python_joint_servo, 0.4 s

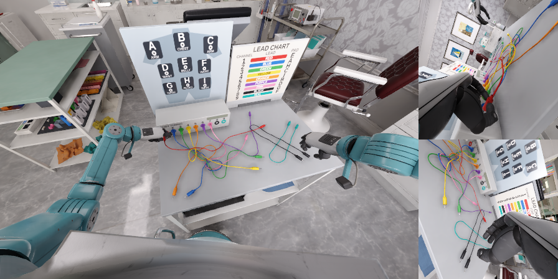R joints 99 83 -114 133 35 -50 29, 429 -339 178, 24 -34 -91, 82 57 0, 24, tips 15 27 124, 21 66 125, 4 66 125. L joints 22 23 0 79 75 -66 -90, 543 255 54, 45 -18 -88, -27 91 -32, 2, tips 17 -34 106, 18 -58 108, 7 -45 63. Torso joints 349. Base. Head 4 52. Camera 129 6 598, 61 5 -79, 8 -100 0
right.servo_j([1.732, 1.443, -1.996, 2.324, 0.608, -0.867, 0.511])
right.gripper.move(0.024)
right.move_thumb(0.015, 0.027, 0.124)
right.move_index(0.021, 0.066, 0.125)
right.move_middle(0.004, 0.066, 0.125)
left.servo_j([0.389, 0.404, -0.007, 1.379, 1.303, -1.145, -1.574])
left.gripper.move(0.002)
left.move_thumb(0.017, -0.034, 0.106)
left.move_index(0.018, -0.058, 0.108)
left.move_middle(0.007, -0.045, 0.063)
torso.move(0.349)
base.move(0.000, 0.000, 0.000)
head.move(0.076, 0.908)

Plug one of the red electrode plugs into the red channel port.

right.move_middle(0.004, 0.067, 0.125)
left.servo_j([0.437, 0.375, -0.015, 1.235, 1.333, -1.124, -1.679])
left.gripper.move(0.000)
left.move_thumb(0.018, -0.048, 0.099)
left.move_index(0.021, -0.042, 0.098)
head.move(0.078, 0.908)
